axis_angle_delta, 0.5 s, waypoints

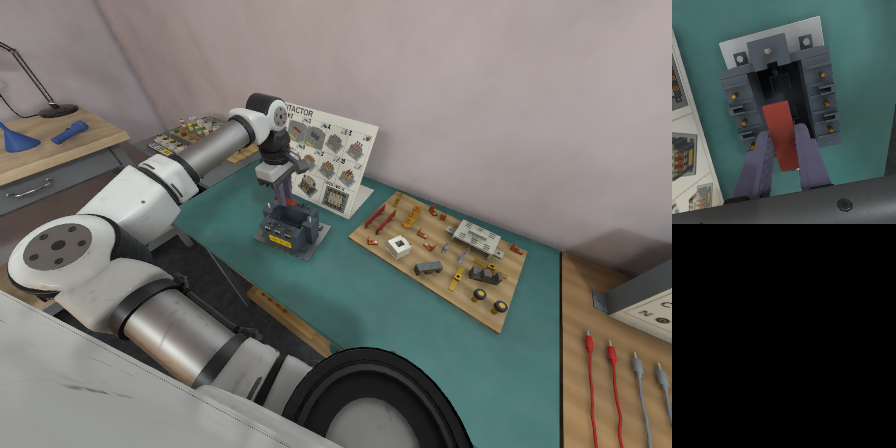R 644 319 148, 0 0 -100, -99 11 0, 21. Base. Head 20 47. Camera 245 27 551, 64 23 -73, 34 -94 0

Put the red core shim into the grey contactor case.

position: -0.2 -0.3 -7.0; rotation: 0.10 -0.10 0.99 0.5; gripper: 1.3
base: 0.0 0.0 0.0
